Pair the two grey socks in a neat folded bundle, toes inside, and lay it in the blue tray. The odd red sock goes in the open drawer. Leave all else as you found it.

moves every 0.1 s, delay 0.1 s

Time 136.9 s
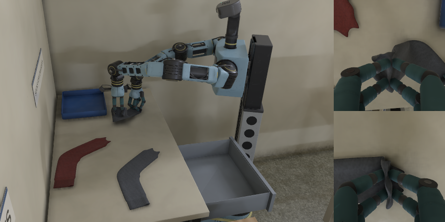C530 R459732665500600500564500577000t519489627i519505626m481509627r481492628e522658706 L439705615500600500487500599000t519510628i519494626m481493627r481508627e507636581

R507459515500507500500
R509450518500509500500e498462532
R511445520500510500500
R511444520500511500500
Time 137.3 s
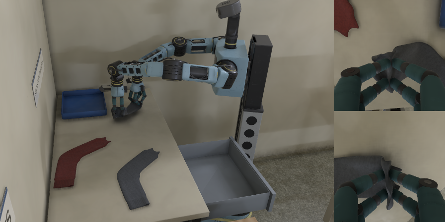C530 R460721668500600500568500573000t519489627i519505626m481509627r481492628e520649714 L439705615500600500487500599000t519510628i519494626m481493627r481508627e507636581

R510453517500509499500
R506470511500506499500
hold
hold
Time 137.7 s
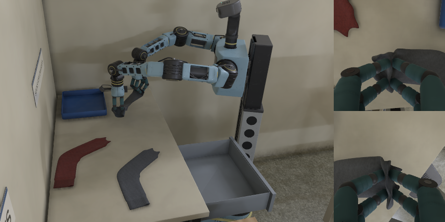C530 R463706674499600500575500566000t518489627i519505626m481509627r481492628e521638723 L439705615500600500487500599000t519510628i519494626m481493627r481508627e507636581

hold
R502499501
hold
hold
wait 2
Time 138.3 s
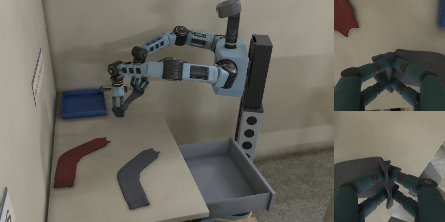C530 R463705674500600500576500565000t518489627i519505626m481509627r481492628e521638723 L439705615500600500487500599000t519510628i519494626m481493627r481508627e507636581

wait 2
B503500506
B508501515
B514501525
B520502535
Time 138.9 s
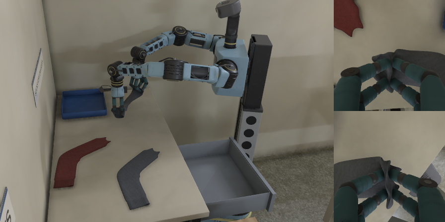C530 R461705671500600500574500567000t518489627i519505626m481509627r481492628e519638722 L439704611500600500484500599000t519510628i519494626m481493627r481508627e507636580

B525503545
B529504553
B533504560
B537505567
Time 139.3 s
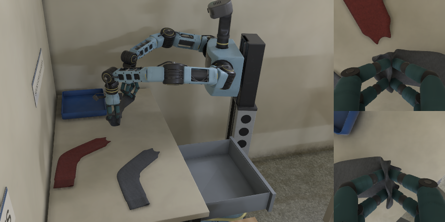C530 R449705652500600500564500576000t519489627i519505626m481509627r481492628e502638712 L435705590500600500471500596000t518510628i519494626m481493627r481508627e508636570

B540505573
B542506578
B544507581
B545507583
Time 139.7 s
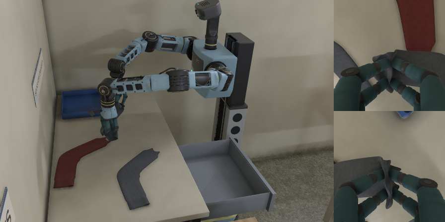C530 R437705620500600500547500588000t519489627i519505626m481509627r481492628e476638690 L436705556500600500451500587000t518510628i519494626m481493627r481508627e512636553

B546507584
B546507584
B545507582
B542506578
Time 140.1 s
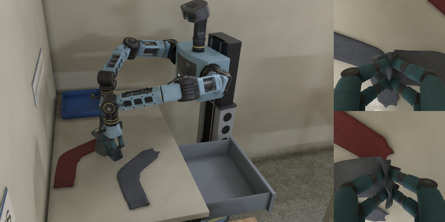C530 R431705581500600500524500597000t519489627i519505626m481508627r481492628e453638659 L446705519500600500431500573000t518510628i519495626m481493627r481508628e520636534

B540506574
B537505569
B534504562
B530503554
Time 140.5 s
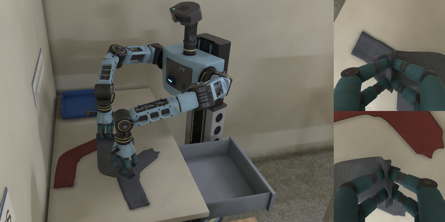C530 R434705547500600500503500600000t519489627i519505626m481508627r481492628e438638627 L463705490500600500418500557000t518510628i519495626m481494627r481508628e532636519

B525503546
Lr500464471 B520502537
Lm500533473 B515502528
Lt501474484 B510501517
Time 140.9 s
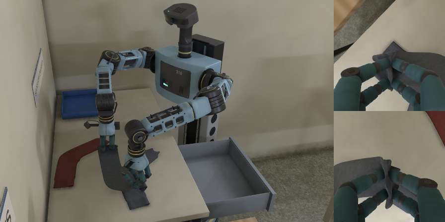C530 R440705527500600500490500600000t519489627i519505626m481508627r481492628e433638605 L475705474500600500411500546000t518510628i519495626m481495627r481508628e541636512

B504500507
hold
hold
hold
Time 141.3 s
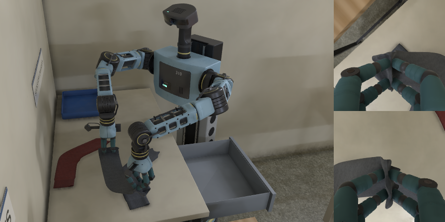C530 R441705525500600500488500599000t519489627i519505626m481508627r481492628e432638600 L477705472500600500410500544000t518510628i519494626m481495627r481508628e543636510

hold
hold
hold
hold
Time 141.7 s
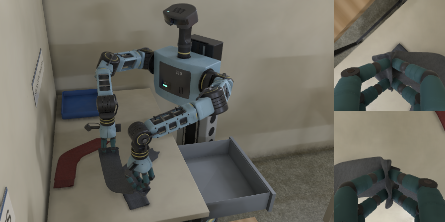C530 R441705525500600500488500599000t519489627i519505626m481508627r481492628e432638600 L477705472500600500410500544000t518510628i519494626m481495627r481508628e543636510

hold
R510499511500507500500 L496499507500507500500
R521499519500514500500 L492499513500514500500
R529499527500519500500 L488499518500519500500
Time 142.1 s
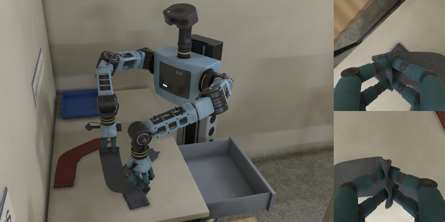C530 R442705526500600500492500600000t519489627i519505626m481508627r481492628e432638601 L476705473500600500412500547000t518510628i519494626m481495627r481508628e543636510

R531499529500520500500 L487499520500521500500
R532499530500521500500 L487499520500521500500
R532499529500521499500 L487499519500522500500
R532499529500522499500 L486499519500522500500
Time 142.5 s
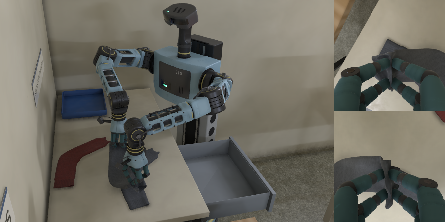C530 R452705535499600500515500599000t519489627i519505626m481508627r481492628e428633605 L472705479500600500425500567000t518510628i519494626m481495627r481508628e541636511

R532499529500522499500 L486499519500522500500
R532499530501522500500 L487499519500521500500e490500504
R532499530501522500500 L487499519500521500500e489498505
R532499529501521499500 L487499519500521501500
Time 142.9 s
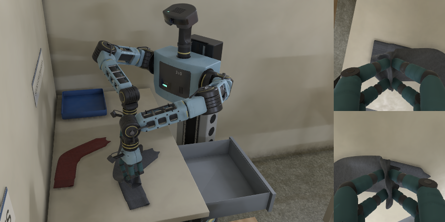C530 R463705544499600500539501592000t519489627i519505626m481508627r481492628e427628608 L467705484500600500444500583000t519510628i519494627m481495627r481508628e538636512

R530499527500520499500 L488499518500520501500
R522500520500515499500 L491499513500515500500
R512499512 L495499508
hold
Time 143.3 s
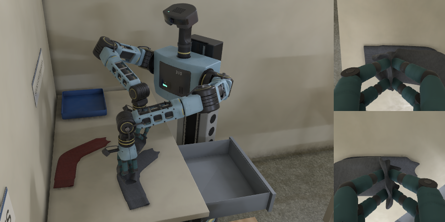C530 R472705552500600499557501582000t518489627i519505626m481508627r481492628e428623610 L463705489500600500463500593000t519510628i519494627m481495627r481508628e536636513

hold
hold
hold
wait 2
R489510502500499500500e497503501 L491509502
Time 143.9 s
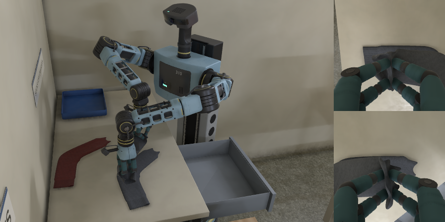C530 R472704553500600500558500581000t518489627i519505626m481508627r481492628e428623610 L463705490500600500464500593000t519510628i519494627m481495627r481508628e535636513

R480520503 L484519503499499500500
R483529502500499500500 L486529503
R493532502500499500500 L496533501
R507532500 L509533500500499501500
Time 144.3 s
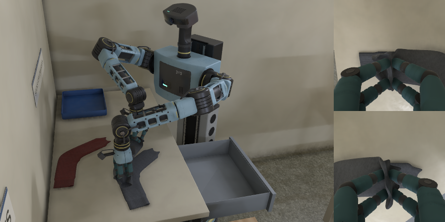C530 R467711553500600500557500582000t518489627i519505626m481508627r481492628e427625611 L459711490501600500463500593000t519510628i519494627m481495627r481508628e531639514

R517531499 L518531499
R521530498 L522529498
R522529499 L522528498
R519528499 L519527499e511508495
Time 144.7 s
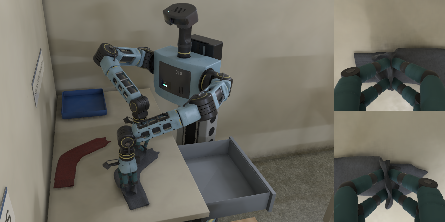C530 R473723552500600500557500582000t518489627i519505626m481508627r481492628e430631604 L465723489500600500462500593000t519510628i519494627m481495627r481508628e535644512

R517525500m500464472 L517525499t500475485m500532474r500464471
R512518501t500518491i500476484m500472482r500528482 L513518500t500481491i500525484m500524484r500472481
R509510502t500502500i500498499m500494498r500505498 L509510498t500498499i500503498m500502498r500494496
R507504506t500490503i500515504m500512503r500488503 L506503495t500511503i500485504m500485504r500512502
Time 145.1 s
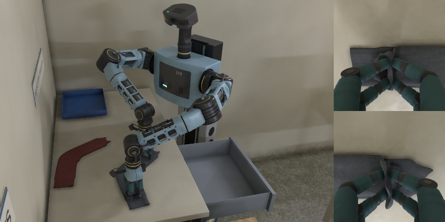C530 R477729552500600500557500582000t518489628i519505627m481509628r481492628e433635601 L469729489500600500462500593000t519510628i519494627m481495627r481508628e538646510

R508501511t500488503i500519504m500515503r500484503 L506500490t500512503i500484505m500483505r500513503
R509500515t500483503i500524504m500521503r500478503 L507499486t500518503i500478504m500477504r500521503
R511499517t500493501i500511502m500510501r500490501 L507499483t500507501i500490502m500489502r500510502
R512499518t500492500i500510500m500510500r500490500 L508499482t500509500i500489500m500489500r500511500
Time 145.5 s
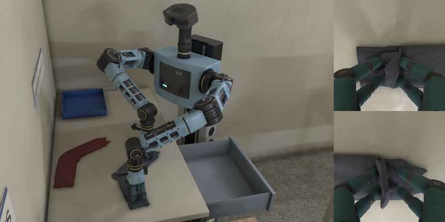C530 R480730555500600500557500582034t518474631i519525631m481524631r481475631e434634600 L471730485500600500462500593031t519525631i519477631m481477631r481524631e539647510

R512499517i500505500r500495500 L507499483r500506500
R508500513m500504500 L506499488
hold
hold
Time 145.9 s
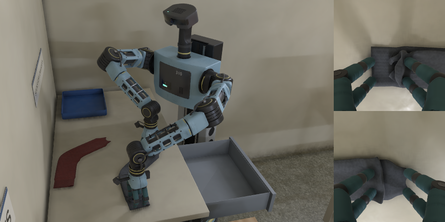C530 R483730560500600500557500582046t518469631i519531631m481531631r481469631e434633601 L474730479500600500463500593045t519531631i519469631m481469631r481531631e539648510

hold
hold
R499480502500501500500m500501500 L501481504
R494463502500503500500t500496500i500504500m500504500r500496500 L502465508499502500500e508479499
R476458505500509500500 L503461523499508500500
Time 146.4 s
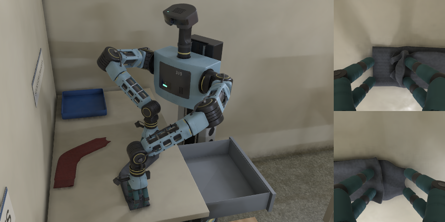C530 R483729560500600500557500582047t518468631i519531631m481531631r481469631e434632601 L474729479500600500462500593046t519531631i519469631m481469631r481532631e540648510

R457466507500515500500t500495500i500506500m500506500r500494500 L506471540499514499500t500501500i500499500m500499500r500501500
R441477509500520500500t500495500i500506500m500506500r500494500 L507484553499518499500
R434484509500523500500t500495500i500506500m500506500r500494500e471490540 L507492559499520499500
R431488509500524500500t500494500i500507500m500507500r500494500e473492541 L507497561500521500500t500501500i500499500m500499500
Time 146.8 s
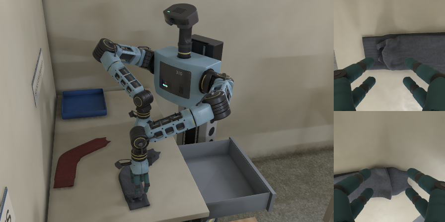C530 R472717561500600500568500573057t518463631i519536631m481536631r481463631e426625611 L475719489500600498474502597047t519532631i519468631m481468631r481532631e546639509

R431489509500525500500t500495500r500495500 L508498562500522500500t500501500i500498500r500501500
R430489510500525501500t500493500i500507500m500507500r500493500 L509499563500522500500t500501500m500499500
R430489510501525501500 L508498563500522500500t500501500m500498500r500502500e498490503
R430489510501524501500t500493500i500508500m500508500r500492500 L508499563500522499500t500501500
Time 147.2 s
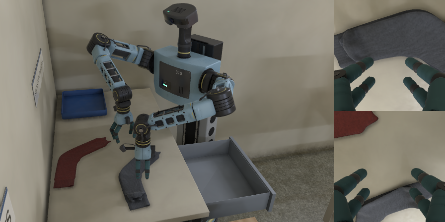C530 R449713564501600499586500552071t518456631i519543631m481543631r481457631e418623625 L477718509499600497498503600049t519533631i519467631m481468631r481532631e550636509

R430489509500524501500e483512534 L508499562500521499500t500502500i500499500
R430489509500524501500t500493500i500508500m500508500r500492500 L508499562500521500500t500501500
R430489509500525501500 L508499562500522500500t500501500i500498500m500499500r500501500
R430489509501525501500t500492500i500508500m500508500r500492500e490515520 L509499562500522500500t500501500i500499500
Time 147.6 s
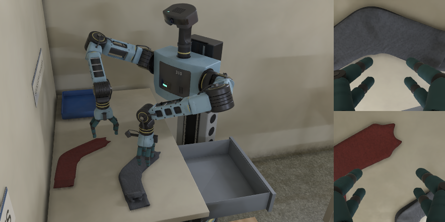C530 R423709567501600499597499523089t518447631i519552631m481552631r481448631e411627639 L480717532498600496525504597051t519534631i519466631m481466631r481534631e546632510

R430489509500525501500t500495500e491516516 L509499562499522500500i500498500m500498500r500502500
R431490510500525501500t500492500i500508500m500508500r500492500 L509499562499521500500t500501500i500499500
R434490509500523501500i500506500m500506500 L508499559500520500500r500501500
R453493507500517501500 L507499542500515499500
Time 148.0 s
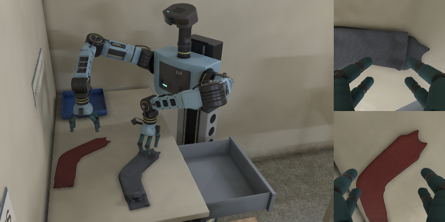C530 R403706569501600500600499498103t518440631i519559631m481559631r481441631e409630643 L482717549497600495546506589053t519535631i519465631m481465631r481535631e541630512

hold
R492498501 L503500508501503500500
L502500502
hold
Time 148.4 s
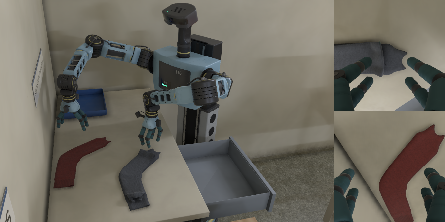C530 R391705571501600499599499483111t518437631i519563631m481563631r481437631e408632644 L483717560498600495557506582054t519535631i519465631m481465631r481535631e535630515

hold
hold
hold
R502499499 L501500499
hold
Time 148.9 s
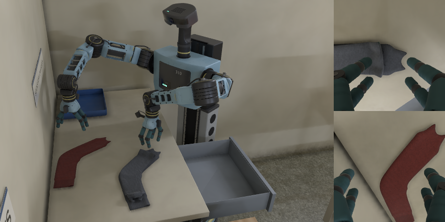C530 R391704571500600499599500483111t518437631i519563631m481563631r481437631e408632644 L483717560497600496557505582054t519535631i519465631m481465631r481535631e535630515

hold
hold
hold
L501507498t500506500i500494500m500494500r500506500e498500501
L501514496
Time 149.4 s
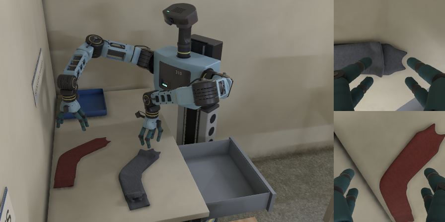C530 R391704570500600499599500483111t518437631i519563631m481563631r481437631e408632644 L483717560497600496557505582054t519535631i519465631m481464631r481535631e536630514

L501522494t500510500i500489500m500490500r500510500
L500526493500501500500t500505500i500494500m500495500r500505500
L501530495t500505500i500494500m500494500r500506500
L501530497t500499500i500501500m500499500r500501500
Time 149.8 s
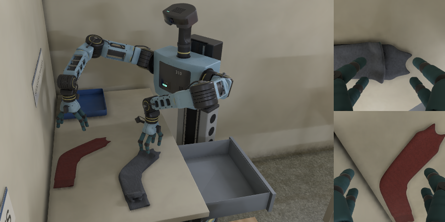C530 R391704570500600499599500483111t518437631i519563631m481563631r481437631e408632644 L483724558497600496557505582072t519545631i519456631m481456631r481544631e534632514

L501524498t500499500i500501500m500501500
L500515498t500495500i500505500m500505500r500496500
L499507497m500505500
L499503497500500500500t500495500i500505500m500505500r500495500
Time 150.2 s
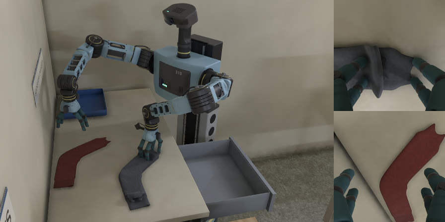C530 R391704570500600499599500483111t518437631i519563631m481563631r481437631e408632644 L483732557498600496558505582069t519543631i519457631m481457631r481544631e532637514

L498503496t500495500i500505500m500505500r500495500
L498503496500500500500t500489500i500505500m500505500r500490500
L498503496500500500500t500495500i500505500m500505500r500495500
L498502496t500490500i500510500m500510500r500490500
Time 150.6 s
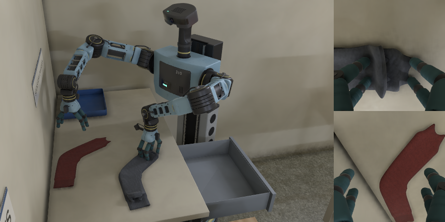C530 R391704571500600499599500483111t518437631i519563631m481563631r481437631e408632644 L482732556498600497558504582058t519537631i519462631m481462631r481538631e532638514

L498502496500499500500i500511499m500511499r500489499
L498502496t500479495i500531491m500531491r500469491
L499502497t500467488i500546478m500547478r500454478
L499502497500500499500t500466485i500545473m500546473r500455473
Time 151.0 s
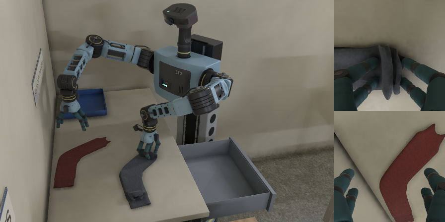C530 R391704570500600499599500483111t518437631i519563631m481563631r481437631e408632643 L481732554498600497557503582023t519522628i519482628m481482627r481517628e533638513

L498500497t500476489i500531480m500532480r500468480
R502499501 L498499497i500528482
L498499497501500500500t500478490i500529481m500532479r500468479
L499500497t500477488i500531478m500533476r500466476
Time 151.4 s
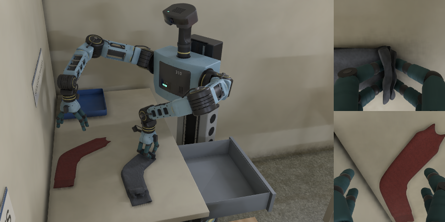C530 R391704571500600499599500483111t518437631i519563631m481563631r481437631e408632644 L480732553499600498557502582002t519512626i519493625m481491626r481510626e532638514

L499500496t500476487i500532477m500534475
L499500496r500465475
L498500496501500500500
L498500497m500535474r500465474
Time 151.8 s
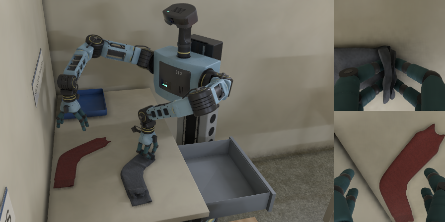C530 R391704571500600499599500483111t518437631i519563631m481563631r481437631e408632644 L480732552499600499557502582002t519512627i519493626m481491627r481510627e533639513

L498500497t500475486i500533476
L498499495501500499500
L494492489503497498500i500533475
L490483482505494498500r500464473e507496498
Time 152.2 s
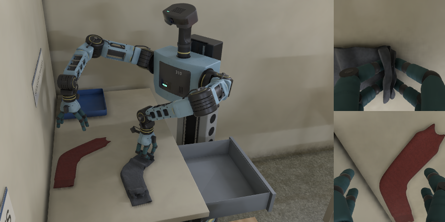C530 R391704571500600499599500483111t518437631i519563631m481563631r481437631e408632644 L479732551500600500557500582002t519512628i519493626m481491627r481510627e533639513

L485475475508490498500m500536473
L482470470510487497500
L481470466512484496500t500474485
L481473463514481495500
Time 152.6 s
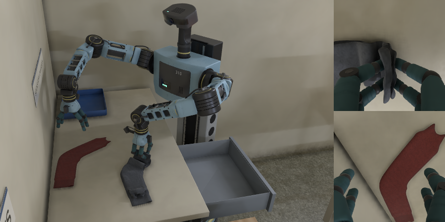C530 R391704571500600499599500483111t518437631i519563631m481563631r481437631e408632644 L474724543503600509547491588002t519512628i519493626m481491627r481510628e537638512

L483479459515479495500i500534474r500463472
L486487457516478495500
L492500457516477495500
L496511459516478495500
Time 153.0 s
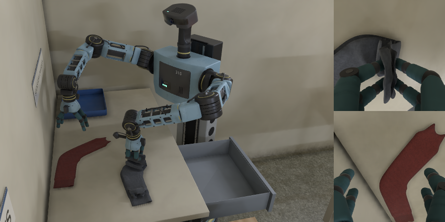C530 R391704570500600499599500483111t518437631i519563631m481563631r481437631e408632644 L468718529504596527524472593002t518512628i519493626m481491627r481510628e539641510

L499522464513482496500e494526500
L500526469510487497500t500475486i500531477m500533475r500465474e492522503
L501520477505492498500t500480490i500525485m500527483r500471482e490515503
Re500503498 L501510484t500483492i500521488m500523487r500475486e494509502
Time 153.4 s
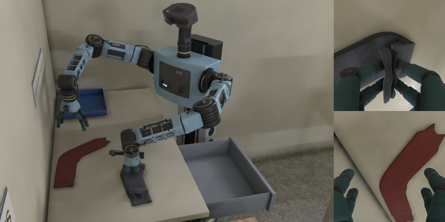C530 R391704570500600499599500483111t518437631i519563631m481563631r481437631e408631644 L467724518502590543505457590002t518512628i519493626m481491627r481510628e538649510

L501501489t501489496i500513494m500515493r500483492
L501497491t501502500i500497501m500499500r500500499
Lt500511502i500485504m500487503r500512502
Lt500512502i500483504m500484503r500514503
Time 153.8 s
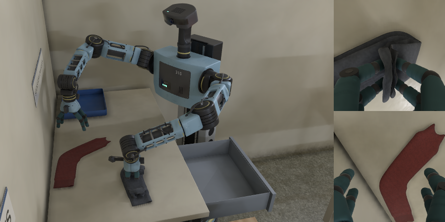C530 R391704571500600499599500483111t518437631i519563631m481563631r481437631e408632644 L467725514502590543502457590007t519514629i519491628m481489628r481512629e537651511

Lt500510502i500484503m500485503r500514502
Lt500504501i500493501m500493501r500506501
Lm500498500
Lt500499500m500501500
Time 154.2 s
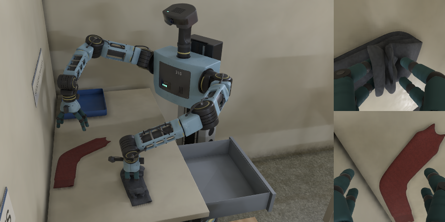C530 R391704570500600499599500483111t518437631i519563631m481563631r481437631e408632644 L467725513502590543502457590032t519524631i519475631m481476631r481525631e536651511

Li500501500
hold
L500493499498505501500t500501500i500499500m500499500r500501500
L499482497493514502500
L498472500487521503500t500503500i500497500m500497500r500502500
L498469508483523503500r500502500
L499473521480519504500
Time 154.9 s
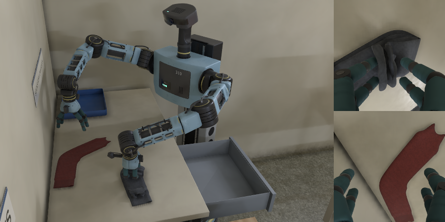C530 R391704570500600500599500483111t518437631i519563631m481563631r481437631e408632644 L467721512505593537514463592035t519526631i519474631m481475631r481525631e536648511

L501482535480512504500e505467503
L503490546480505506500
L504495552481502506500
L504497544485500506500
